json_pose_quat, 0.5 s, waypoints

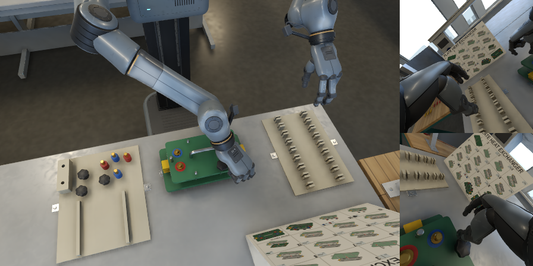R 690 82 94, 0 0 -100, 86 51 0, 22, tips 19 21 123, 26 76 125, 6 43 74, -13 40 67. L 556 342 240, 18 0 -98, -98 0 -18, 67, tips 16 -5 124, 27 -88 125, 6 -88 125, -13 -40 67. Base. Camera 941 -109 803, -50 14 -86, 24 97 2
{"right": {"position": [0.690, 0.082, 0.094], "rotation": [0.001, 0.497, 0.868, -0.002], "gripper": 0.022, "thumb": [0.019, 0.021, 0.123], "index": [0.026, 0.076, 0.125], "middle": [0.006, 0.043, 0.074], "ring": [-0.013, 0.040, 0.067]}, "left": {"position": [0.556, 0.342, 0.240], "rotation": [0.064, -0.705, 0.703, -0.065], "gripper": 0.067, "thumb": [0.016, -0.005, 0.124], "index": [0.027, -0.088, 0.125], "middle": [0.006, -0.088, 0.125], "ring": [-0.013, -0.040, 0.067]}, "base": [0.000, 0.000, 0.000]}

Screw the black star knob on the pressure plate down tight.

{"right": {"position": [0.685, 0.042, 0.093], "rotation": [0.003, 0.499, 0.867, -0.003], "gripper": 0.031, "thumb": [0.013, 0.011, 0.124], "middle": [0.006, 0.044, 0.074], "ring": [-0.013, 0.040, 0.066]}, "left": {"position": [0.558, 0.339, 0.240], "thumb": [0.017, -0.005, 0.124]}}
